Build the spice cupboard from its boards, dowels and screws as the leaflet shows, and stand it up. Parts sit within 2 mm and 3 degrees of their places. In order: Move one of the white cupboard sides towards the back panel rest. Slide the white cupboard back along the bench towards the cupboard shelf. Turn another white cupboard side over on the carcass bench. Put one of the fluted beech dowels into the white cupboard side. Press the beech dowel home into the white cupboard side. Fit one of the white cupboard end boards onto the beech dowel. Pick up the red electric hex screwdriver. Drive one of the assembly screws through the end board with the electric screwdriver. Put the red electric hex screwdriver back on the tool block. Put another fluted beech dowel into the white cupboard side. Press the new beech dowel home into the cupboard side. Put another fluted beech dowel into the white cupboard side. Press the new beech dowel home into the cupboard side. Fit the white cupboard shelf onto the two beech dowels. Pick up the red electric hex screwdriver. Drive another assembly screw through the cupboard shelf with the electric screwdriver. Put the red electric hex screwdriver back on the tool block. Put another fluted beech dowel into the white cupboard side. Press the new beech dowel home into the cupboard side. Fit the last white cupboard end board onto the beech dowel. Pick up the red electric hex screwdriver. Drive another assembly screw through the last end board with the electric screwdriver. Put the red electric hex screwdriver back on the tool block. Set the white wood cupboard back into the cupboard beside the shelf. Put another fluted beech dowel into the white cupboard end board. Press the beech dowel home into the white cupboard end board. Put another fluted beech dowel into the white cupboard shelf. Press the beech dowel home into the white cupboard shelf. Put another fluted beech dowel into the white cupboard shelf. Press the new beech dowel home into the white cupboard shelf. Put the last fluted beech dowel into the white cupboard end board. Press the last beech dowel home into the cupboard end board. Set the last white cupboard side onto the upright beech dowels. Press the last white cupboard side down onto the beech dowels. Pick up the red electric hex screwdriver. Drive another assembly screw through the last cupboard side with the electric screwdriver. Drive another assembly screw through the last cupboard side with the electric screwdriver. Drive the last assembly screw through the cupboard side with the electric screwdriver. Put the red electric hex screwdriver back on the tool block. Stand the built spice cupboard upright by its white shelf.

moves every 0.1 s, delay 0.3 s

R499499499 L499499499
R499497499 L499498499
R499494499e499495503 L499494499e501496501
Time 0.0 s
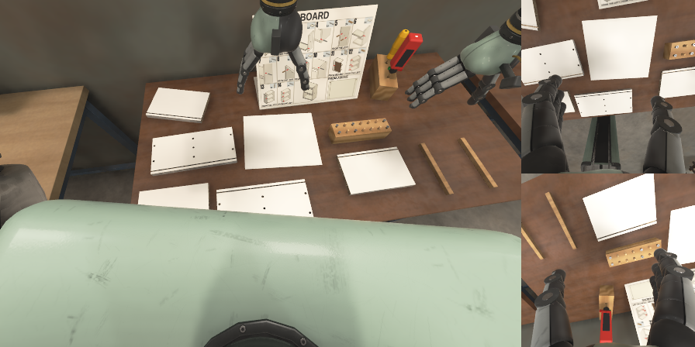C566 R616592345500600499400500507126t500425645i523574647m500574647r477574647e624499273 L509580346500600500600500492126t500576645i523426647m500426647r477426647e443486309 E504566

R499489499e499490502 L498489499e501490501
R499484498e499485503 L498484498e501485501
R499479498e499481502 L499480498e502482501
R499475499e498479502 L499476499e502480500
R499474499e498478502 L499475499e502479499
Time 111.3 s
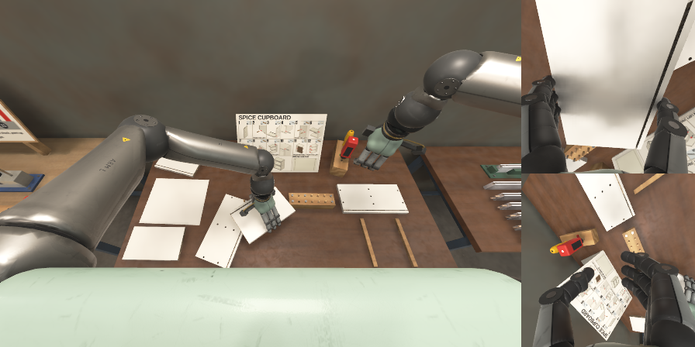C558 R587623349508597523457524413040t500470645i523527646m500528647r477528647e633536285 L504685326502600499443502582126t500582641i523420644m500420643r477420643e438576323 E500557

L489493503506478490500
L486492504506474487500
L486491505506472485500
L486492504505472484500
L486492505504473483500e452508477
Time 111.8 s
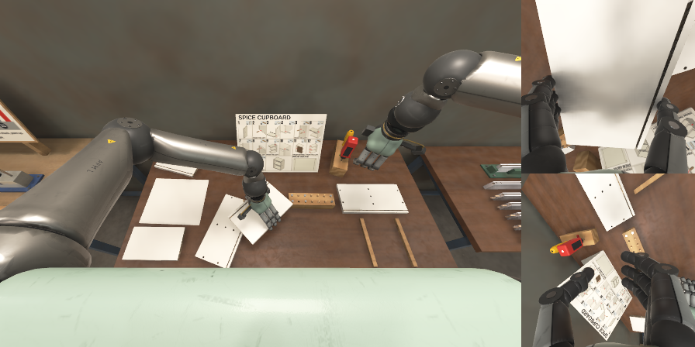C558 R587623349508597523457524413040t500470645i523527646m500528647r477528647e633535285 L501683327510599505428504569126t500582641i523420644m500420643r477420643e428577321 E500557

R498499498 L486492505502473482500e453508473
R489500497500501501500 L487492504501474480500e455508469
R476501495501502503500 L486492504500475479500m500519506
R460502492501504505500 L485492504499475478500
R448502490501506506500 L486492505498476478500
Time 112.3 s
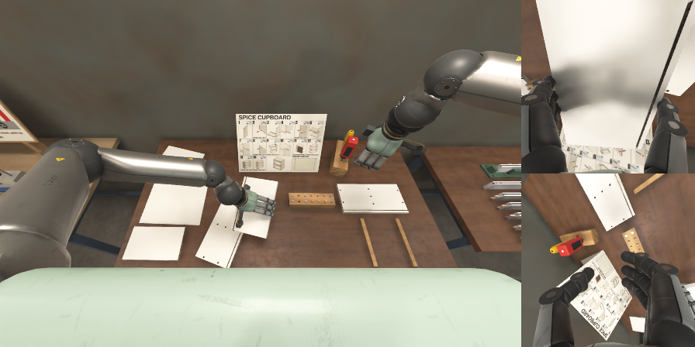C558 R587623349508597523457524413040t500470645i523527646m500528647r477528647e634535285 L495679332532592524407526525126t500582641i523420644m500420643r477420644e402582310 E500557

R441503489501506507500e476496530 L486493505497478477500
R437503489502506508500e472497532 L487493505497479475500
R437503488501506508500e470498532 L487493506496480475500
R437504488501506508500e465500533 L487492505494481474500
R438504488501506508500e462502532 L488492505493482473500
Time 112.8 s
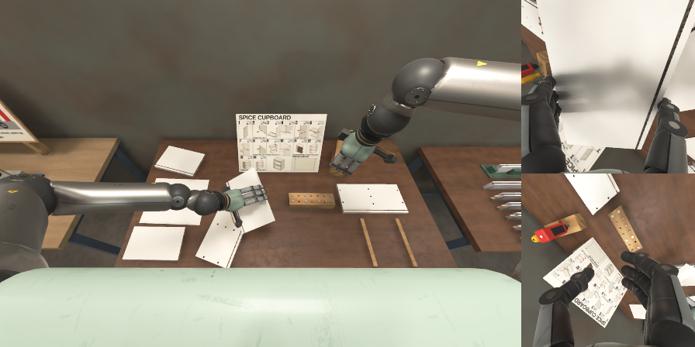C557 R565625346501597525448521417040t500470645i523527646m500528647r477528647e626534295 L488675335551576541424562481126t500583641i523421644m500421643r477421644e382587291 E500557

R437504488500506509500e460504530 L488493505493483473500
R437503488500506509500 L488493505492485473500
R438503488500506508500 L488493505492487472500m500517505
R438503488500506508500 L489493506491488471500
R438504488500506509500e452509519 L489493506490489471500e503511490
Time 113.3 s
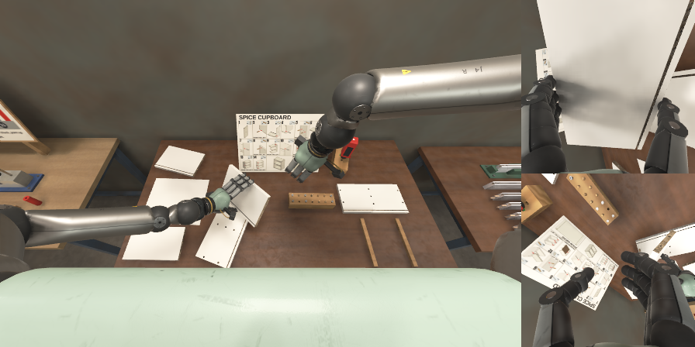C558 R530627340490596527436514424040t500470645i523527646m500528647r477528647e607534313 L482671340566552554473584453126t500583641i523421644m500421643r477421644e375591277 E500557

R444504489500506508500e456508515 L489493506490491470500e505512492
R452502490500505507500e461507510 L489493506490493470500
R466501492500503506500 L490493505490495471500
R479500495500502504500 L491493505490496473500
R491500497 L494494504492497479500
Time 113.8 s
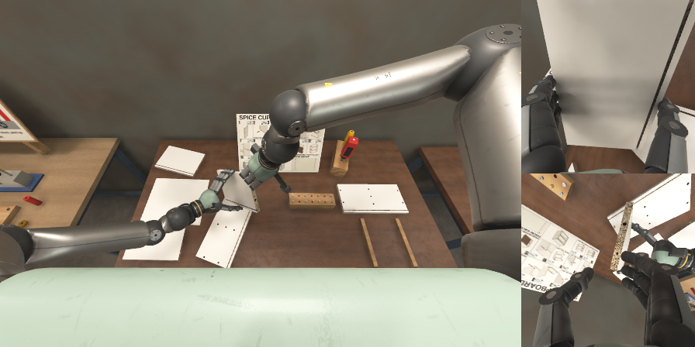C558 R497630334479594528426504433040t500470645i523527646m500528647r477528647e580538325 L475667344574524562530572437126t500583641i523421644m500421643r477421644e376596269 E500557

L497496503495499485500
L499497501498499492500
hold
hold
hold
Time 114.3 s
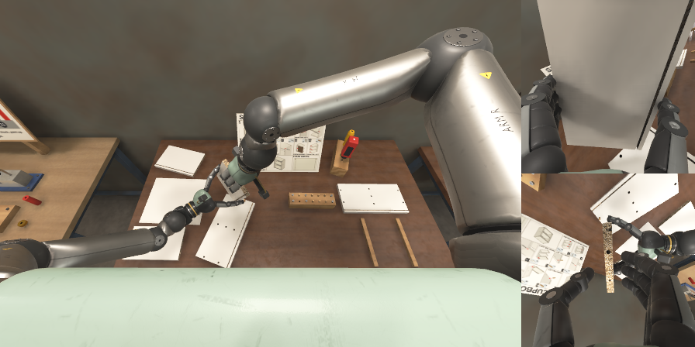C558 R486630332475592529423500436040t500470645i523527646m500528647r477528647e571540327 L470664346576501565559540430126t500583641i523421644m500421643r477421644e380604265 E500557

hold
hold
R503499498 L502498499t500448510i500531508r500530508
hold
L502498499
hold
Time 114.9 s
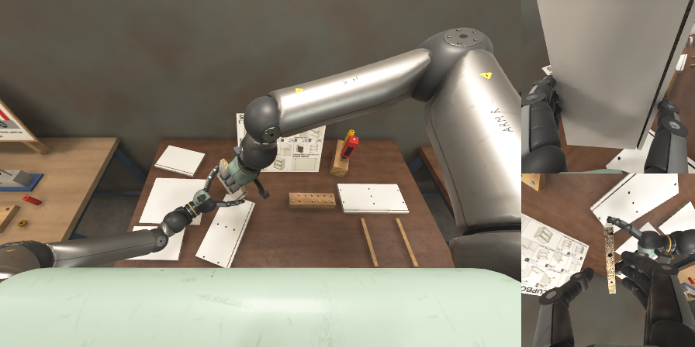C558 R486630332475592529424500435040t500470645i523527646m500528647r477528647e572540327 L470664346576499565560539430126t500583641i523421644m500421643r477421644e380605264 E500557

R501499499
R501501499
R499510498500501500500
R497520498
R495528502500501500500
R493533507
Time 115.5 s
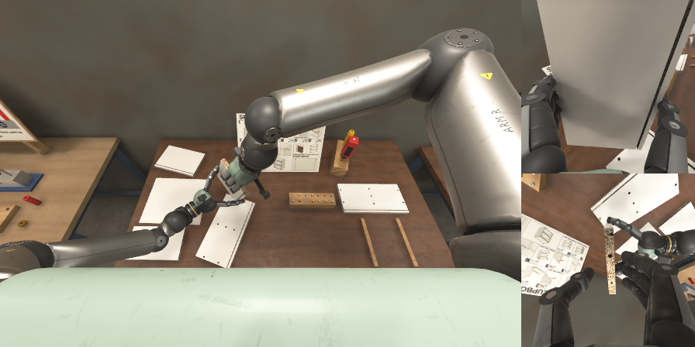C558 R486630332475592529423500436040t500470645i523527646m500528647r477528647e572540327 L470663347576499565560539430126t500583641i523421644m500421643r477421644e380605264 E500557

R492535509
R492533510e491522500
R493532509e490519499
R493530508
R495523506
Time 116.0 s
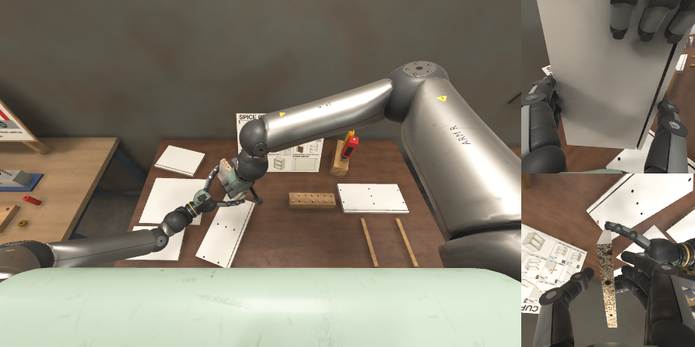C558 R482648335476593529423500437040t500470645i523527646m500528647r477528647e567551327 L471664347576499565560539430126t500583641i523421644m500421643r477421644e380605264 E500557

R497514503
R500506501
hold
R501499499
R501499499
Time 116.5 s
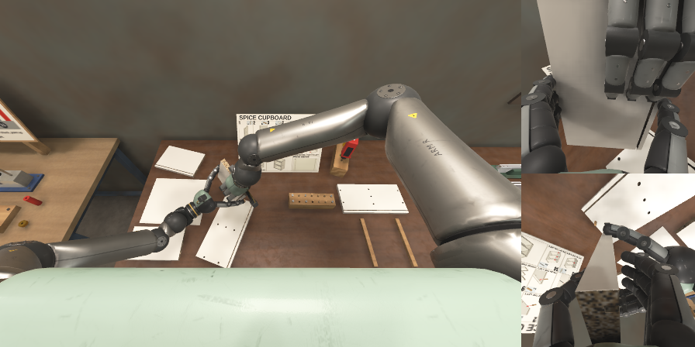C558 R478661339476593529423500436040t500470645i523527646m500528647r477528647e563561327 L471664346576499565560539430126t500583641i523421644m500421643r477421644e380605264 E500557

Rt500501500i500499500m500498500r500498500
Rt500504500i500495500m500495500r500495500
Rm500495500
Rt500504500i500495500m500495500r500495500
Rt500504500i500495500m500495500r500495500
Rt500504500i500495500m500495500r500495500
Rt500504500i500495500m500495500r500495500
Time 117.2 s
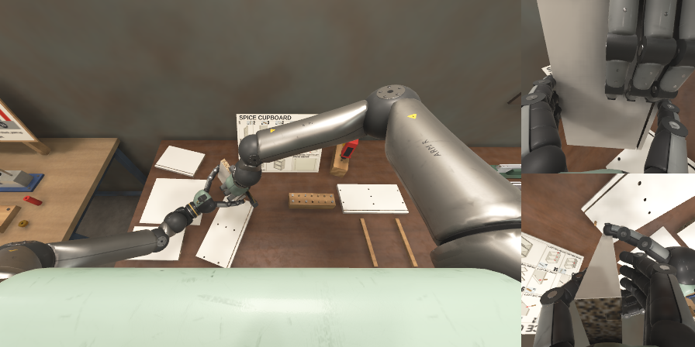C558 R478661339475592529423500436034t500472645i523524646m500524647r477524647e563561327 L471664346576499565560539430126t500583641i523421644m500421643r477421644e380605264 E500557

Rt500504500i500495500m500495500r500495500 Lt500447510m500516506
Rt500504500i500495500m500495500r500495500
Rt500504500i500495500m500495500r500495500
Rt500504500i500498500m500499500r500495500
Rt500504501i500501500r500500499
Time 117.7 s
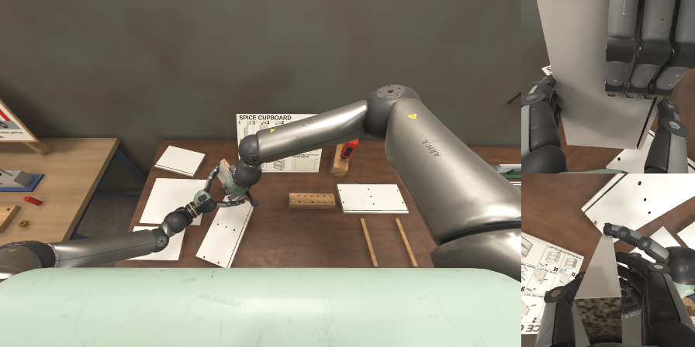C558 R478661339475592529423500436022t500477645i523517646m500517647r477518647e563561327 L471664347576499565560539430126t500583641i523421644m500421643r477421644e380605264 E500557

Rt500504501r500501500
Rt500504500
Rt500506500
Rt500506500
Rt500508497i500495499m500494498r500494498
Rt500522488i500486495m500485494r500485494
Rt500534476i500478490m500477489r500477489
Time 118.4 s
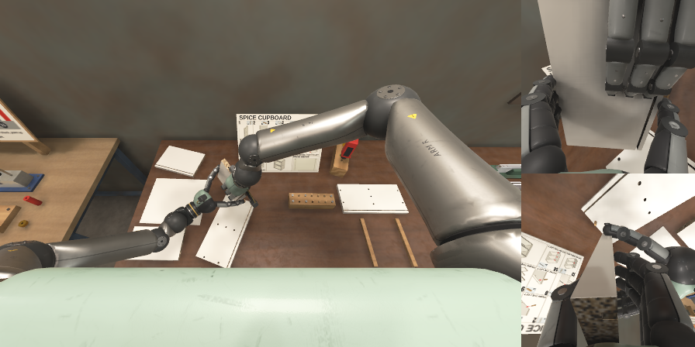C558 R478661339476592529423500436013t500485646i523517647m500516647r477516647e563561327 L471664347576499565560539431126t500583641i523421644m500421643r477421644e380605264 E500557

Rt500537473i500477489m500476489r500476489
Ri500477490m500475489r500476489
Ri500477490
hold
hold
L501499499t500473509i500515505m500508503r500515505
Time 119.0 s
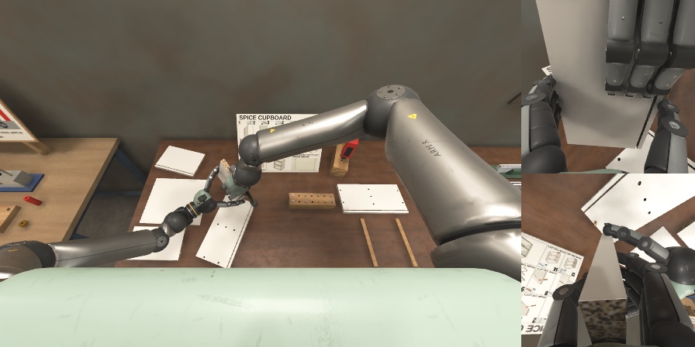C558 R478661339475592529423499436009t500488644i523515646m500515646r477515646e563561327 L471664346576499565560539430126t500583641i523421644m500421643r477421644e380605264 E500557

Lt500499500i500500501m500500501r500500501
Lt500501500i500499500m500499500r500499500
Lm500500499
Lt500500501i500500499m500500499r500500499
Lt500499500m500499499r500499499
Lt500502497i500495496m500495496r500495496
Lt500506495i500493495m500491494r500492495
Lt500509492i500491493m500487492r500490493
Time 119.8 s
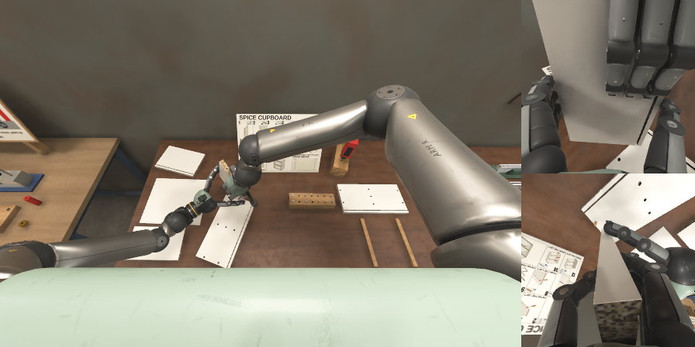C558 R478662339476593529423500436009t500488644i523515646m500515647r477515647e563562327 L471664347576499565560539431126t500587639i523419643m500419642r477420643e380605264 E500557

Lt500510492i500490493m500485491r500489492
Rt500535476i500476489m500474488r500475488 Li500490494m500487493r500490493
Li500494497m500493496r500494496
Lt500502499m500499499r500498499
Li500501500m500503501
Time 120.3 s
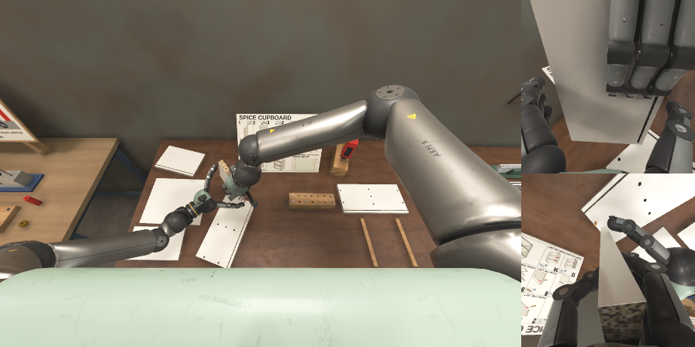C558 R478662339476593529423500436009t500488644i523515646m500515647r477515647e563562327 L471664347576499565560539431126t500594632i523408635m500404633r477408635e380605264 E500557

Lm500503501r500501500
Lt500499500m500503501
Lm500502501
hold
hold
R503488502500499499500 L493499492
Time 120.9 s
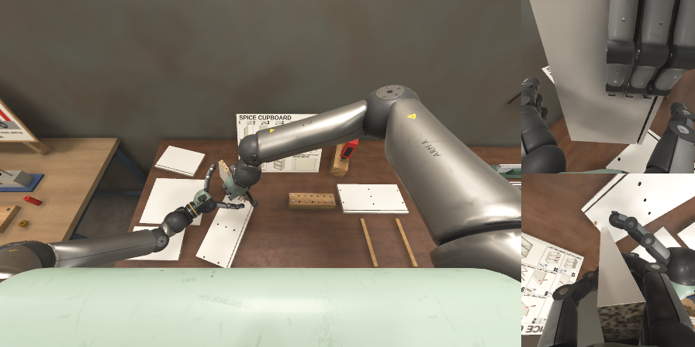C558 R478662339476593529423500436009t500488644i523515646m500515647r477515647e563562327 L471664347576499565560539431126t500596631i523405633m500405633r477406633e380605264 E500557

R505479505499496497500 L484499484
R505481507496488492500 L475499477
R504488507493480486500 L471498474501500502500
R503494507491476484500 L473493482506500512500
R503498508490475485500 L478489491510500521500e478467499
R504508509490477488500 L483486499512500527500e479464502
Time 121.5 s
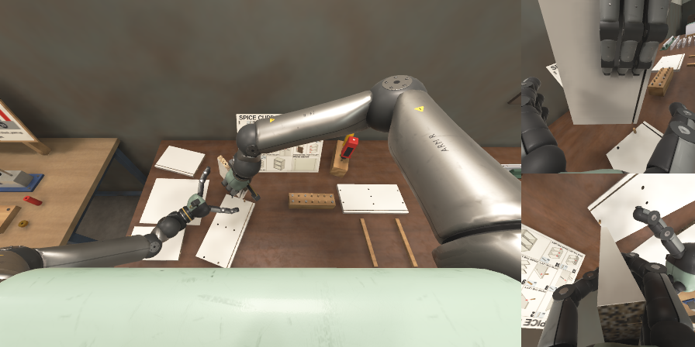C558 R480656342479595524429502430009t500488644i523515646m500515647r477515647e562556327 L464664341576500565560539430126t500596630i523405633m500405633r477406633e376602260 E500557

R506517509491482491500 L487486502513501529500e482465500
R506518506495490495500 L488485503513503530500
R504514503499496499500 L488484502513504530500
R503507500 L488484502512505530500
R502501499 L488485503511507530500
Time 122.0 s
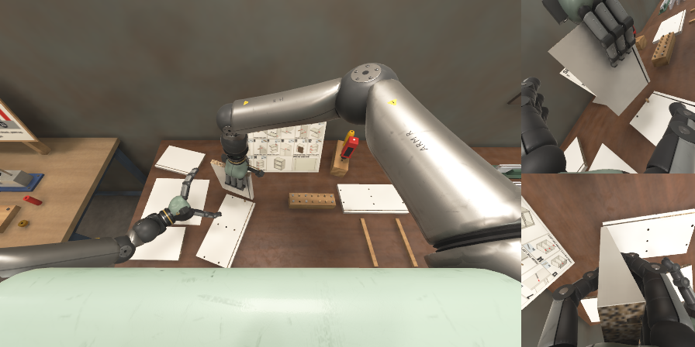C558 R482659346499600501465501407009t500488644i523515646m500515647r477515647e546552326 L452660337572517567539570440126t500596630i523405633m500405633r477406633e366586258 E500557

L488485503510508530500
Rt500534477r500474488 L488485503510509530500
L488484504509511530500
L488485504508512529500
L488485504507514528500
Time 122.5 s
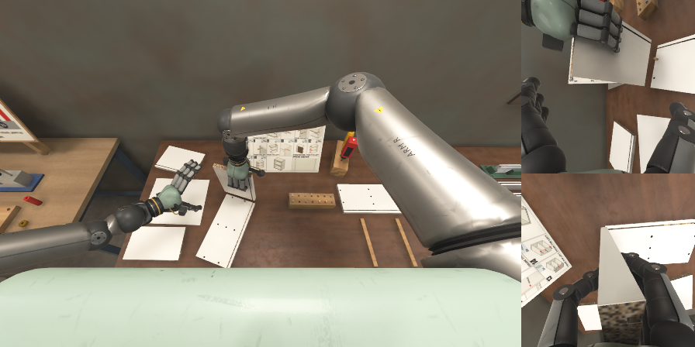C557 R483664348500600500468500405009t500488644i523515646m500515647r477515647e544555326 L445653339562541567487590458126t500596630i523405633m500405633r477406633e359569254 E500557

L489485503506515528500
L489485503505515528500
L488485503504516527500
L488485504503518526500
L489485504502519526500
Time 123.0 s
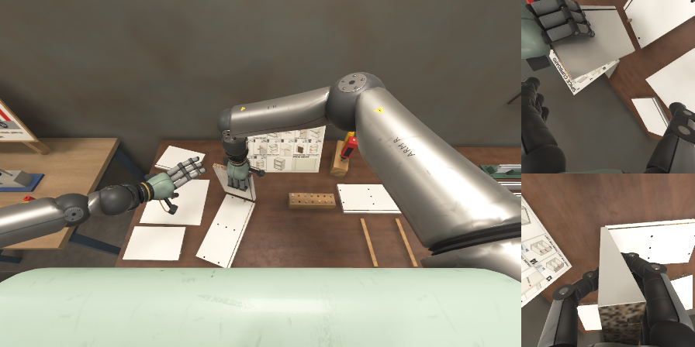C558 R483664348500600500468500405009t500488644i523515646m500515647r477515647e544555326 L438645341549562561433572481126t500596630i523405633m500405633r477406633e357559250 E500557

L489486504501519526500
L489486504500520526500
L489486504499522525500
L489486504498522524500
L489486504497522523500e508499531
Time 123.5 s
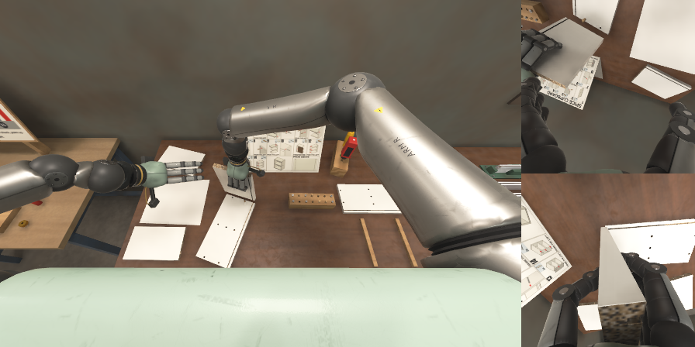C558 R483664348500600500468500405009t500488644i523515646m500515647r477515647e544555326 L430638343532579552405530513126t500596630i523405633m500405633r477406633e357557253 E500557

L489486504495523523500e510499535
L489485504494524522500
L490486503493524521500
L490487504492524519500e514488534
L491488503492523517500e514478532
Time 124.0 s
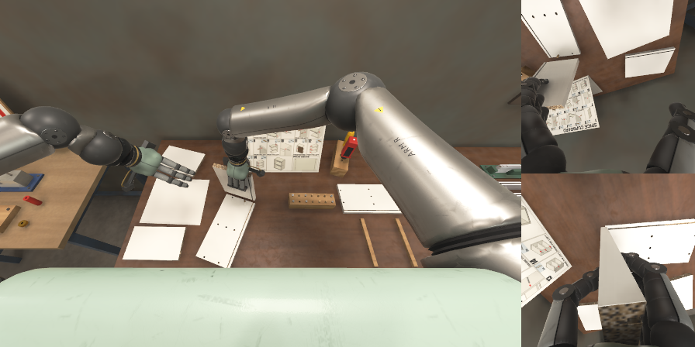C558 R483664347500600500468500405009t500488644i523515646m500515647r477515647e544555326 L422631346513591540415489552126t500596630i523405633m500405633r477406633e361556266 E500557

Re499502500 L493490502493518514500e512477525
Re497499500 L496493500495511510500e509482517
L498495500497505505500e505489510
Le503495505
hold
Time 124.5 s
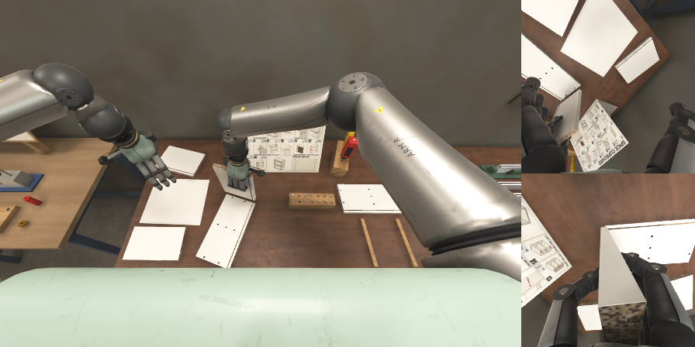C558 R483664347500600500468500405009t500488644i523515646m500515647r477515647e544555326 L416625348495596526452475584126t500596630i523405633m500405633r477406633e366549281 E500557

L502499499500500500500
hold
Rt500534478i500476488m500474487r500474487
L502499498
L502499498
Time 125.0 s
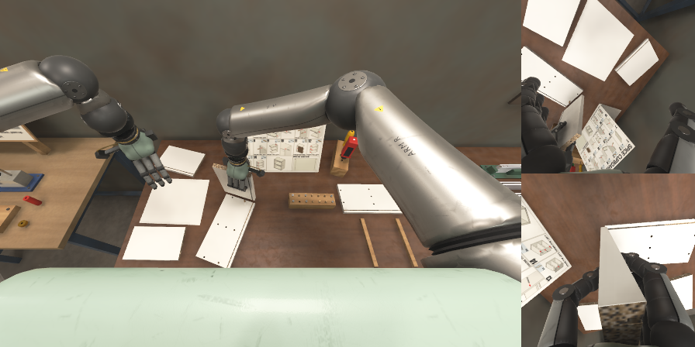C558 R483664347500600500468500405009t500488644i523515646m500515647r477515647e544554326 L415624348492597524457475587126t500596630i523405633m500405633r477406633e368546283 E500557

hold
hold
R501501499499500501500
R502505499498500502500
R503507499498500503500
R503506498498500503500
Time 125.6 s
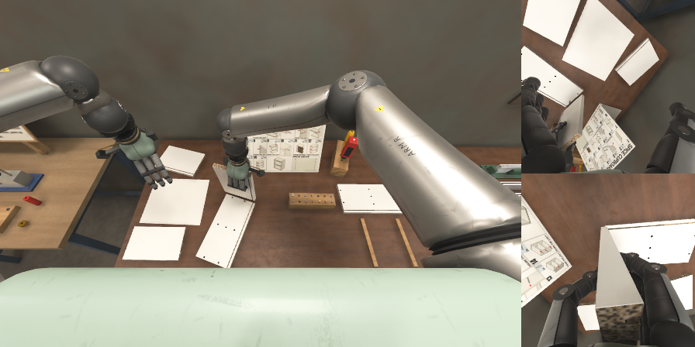C558 R483664347500600500468500405009t500488644i523515646m500515647r477515647e544554326 L415624348492597524457475587126t500596630i523405633m500405633r477406633e368546283 E500557

R503506498498500503500
R502505499498500503500
R502503499
hold
hold
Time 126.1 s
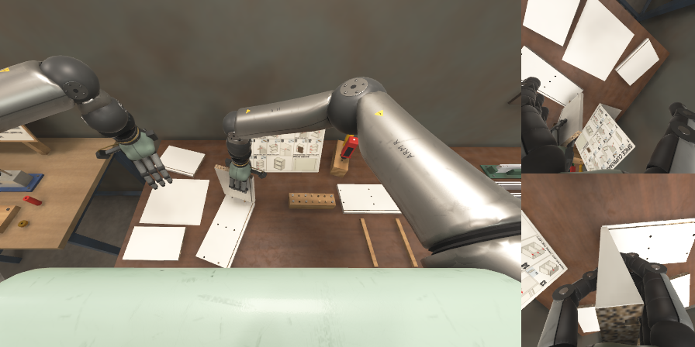C558 R483668347496600496468495405009t500488644i523515646m500515647r477515647e546558326 L415624348492597524457475587126t500596630i523405633m500405633r477406633e368546283 E500557

hold
R499498499
R498498499
R499499499
hold
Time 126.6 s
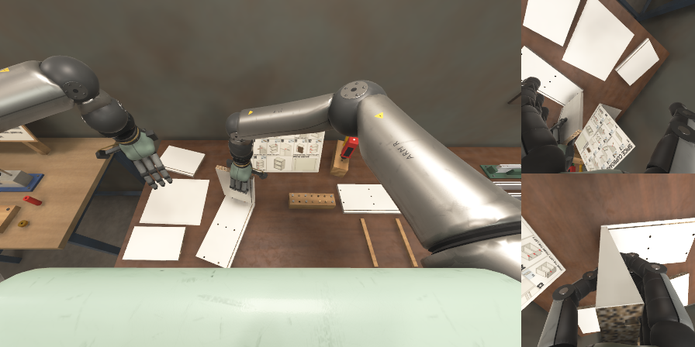C558 R484669347495600495468493406009t500488644i523515646m500515647r477515647e547559326 L415624348492597524457475587126t500596630i523405633m500405633r477406633e368546283 E500557

hold
hold
R503497498501500500500
R504496498
Rt500533479r500473486
R501498498500500500500
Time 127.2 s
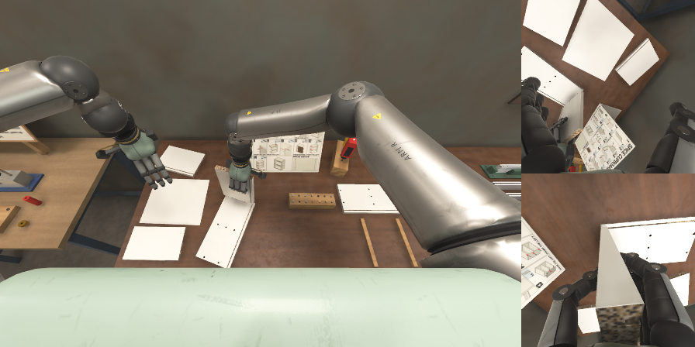C558 R483669347495600495468494405009t500488644i523515646m500515647r477515647e546559326 L415624348492597524457475587126t500596630i523405633m500405633r477406633e368546283 E500557

hold
hold
R502500499
R502502498
R502504498
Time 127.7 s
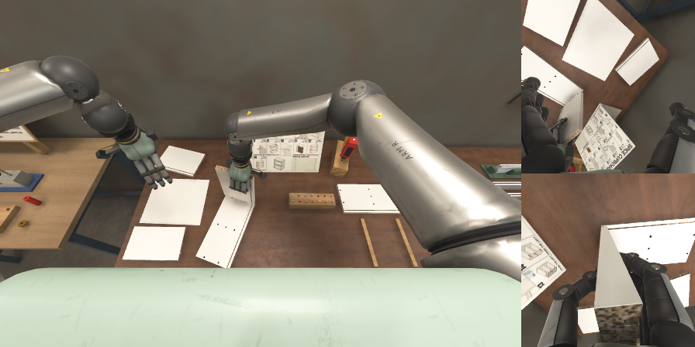C558 R483669347496600495468494405009t500488644i523515646m500515647r477514647e546559326 L415624348492597524457475587126t500596630i523405633m500405633r477406633e368546283 E500557

R501503499
R501501499
hold
hold
hold
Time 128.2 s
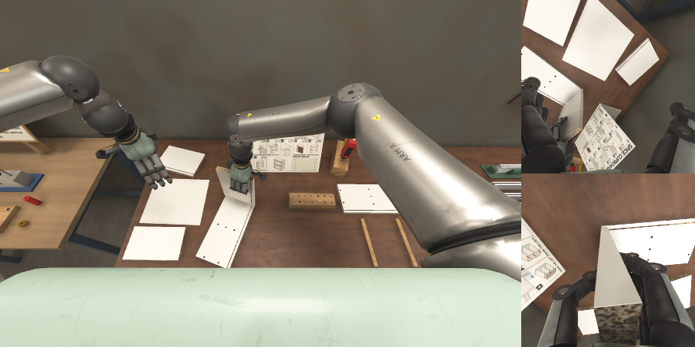C558 R483671347496600495468494405009t500488644i523515646m500514647r477514647e546560326 L415624348492597524457475587126t500596630i523405633m500405633r477406633e368546283 E500557

R501501498
R501504498
R501508499
R502510498
R502511498
R502512498
R503514498t500536474i500478490m500477489r500477489
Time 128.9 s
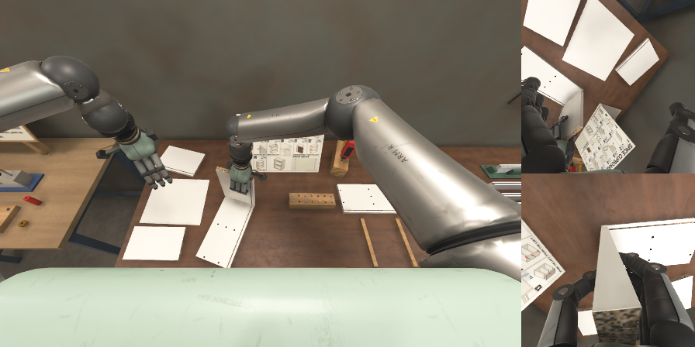C557 R483672348495600496468494406009t500488644i523514646m500514646r477514647e545561326 L415624348492597524457475587126t500596630i523405633m500405633r477406633e368546284 E500557

R503514498
R503514498
R503515498
R503515497
R503515497
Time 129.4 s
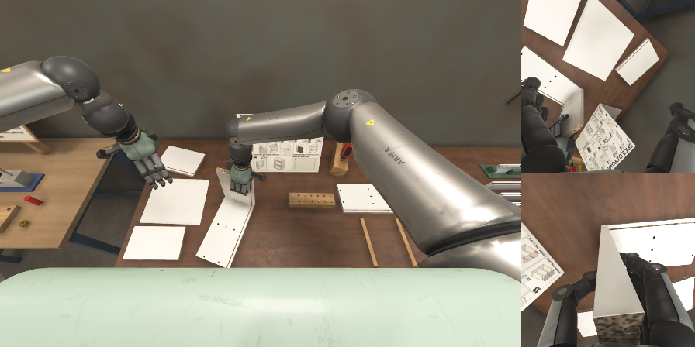C557 R483674348495600496468494405009t500488643i523515646m500515646r477515646e544563326 L415624349492597524457475587126t500596630i523405633m500405633r477406633e368546285 E500557

R503515498
R503515498
hold
hold
R502511498t500520490i500488496m500488496r500488496
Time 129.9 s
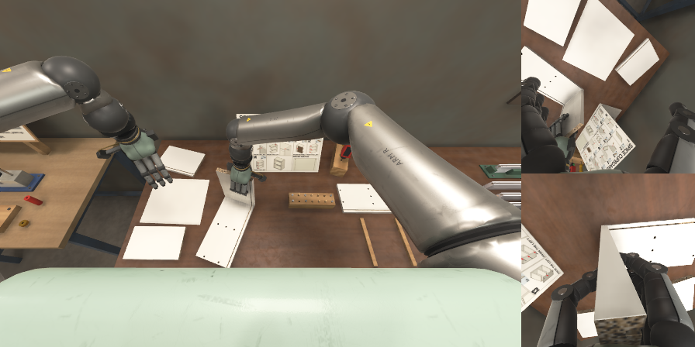C557 R483675349495600495468494406009t500488643i523515645m500515646r477515646e544563326 L415624349492597524457475587126t500596630i523405633m500405633r477406633e368546285 E500557

R502506498t500499500i500499500m500499500r500499500
R502502498i500501500m500501500r500501500
R501499499
R501497499t500500499m500501500r500501500
Ri500501500
Rt500496500i500504500m500504500r500504500
Rt500489501i500510500m500509500r500509499
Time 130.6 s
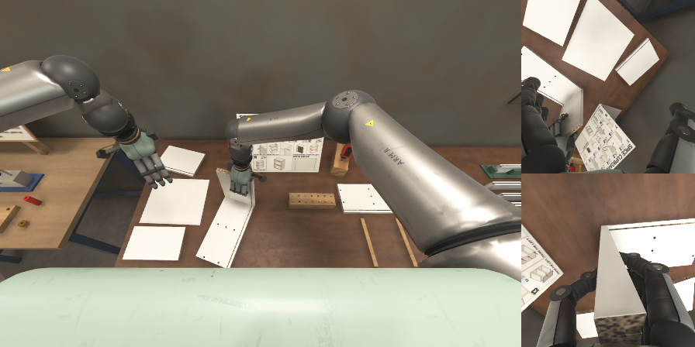C558 R483675347495600495468494405013t500486643i523517646m500517646r477517647e544563325 L415624348492597524457475587126t500596630i523405633m500405633r477406633e368546284 E500557

Rt500484502i500511501m500510500r500511500
Rt500488502i500507501r500508500
hold
Ri500501500m500502500
R501498498
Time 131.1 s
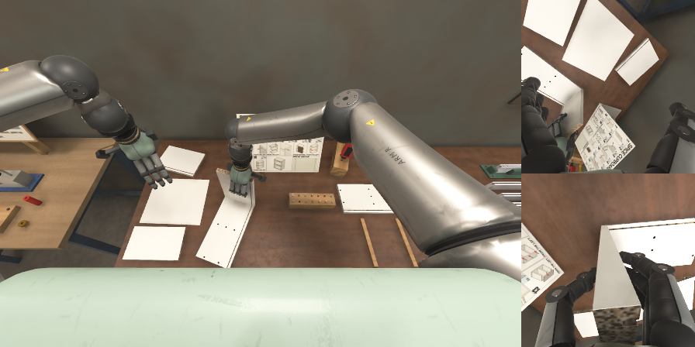C558 R483674347495600495468494405028t500478644i523524646m500524647r477524646e545563325 L415624348492597524457475587126t500596630i523405633m500405633r477406633e368546284 E500557

R501490498
R502480499
R501469499e501478504
R501461498e504472503
R501456499e505472503
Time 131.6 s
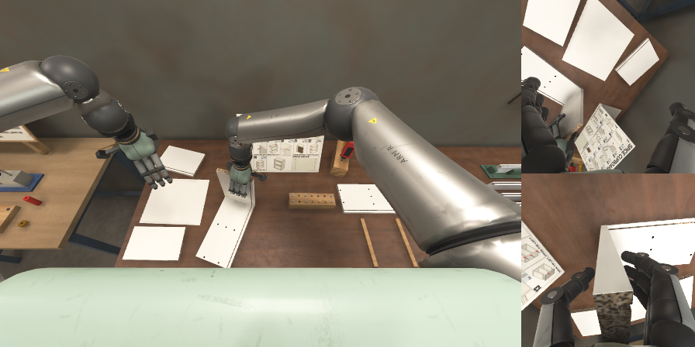C558 R483672347495600496468494405039t500471645i523528647m500528647r477528647e545562325 L415624348492597524457475587126t500596630i523405633m500405633r477406633e368546283 E500557

R501456499e506476501
R501456499e505477500
R502459498e504475499
R501468498e499480498
R500478498e499490499
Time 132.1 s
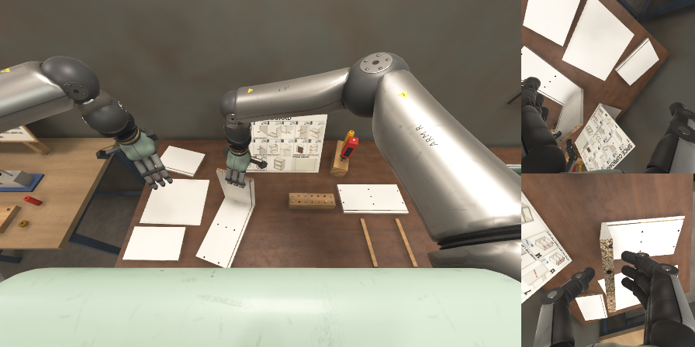C558 R483650347495600496468495405040t500471645i523528647m500528647r477528647e549548327 L415624348492597524457475587126t500596630i523405633m500405633r477406633e368546284 E500557

R501489499e497495499
Re498499500
hold
R501499499
hold
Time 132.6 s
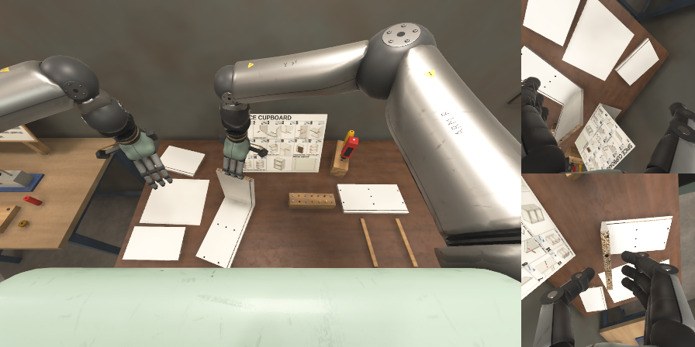C558 R483637348496600496468494406040t500471645i523528647m500528647r477528647e552538326 L415624348492597524457475587126t500596630i523405633m500405633r477406633e368546284 E500557

Lt500497503i500503502m500503503r500502502
Lt500491508i500509507m500510507r500509507
Lt500484512i500516511m500517511r500516511
Lt500482512i500518511m500518511r500518511
Lt500485509i500514508m500514508
hold
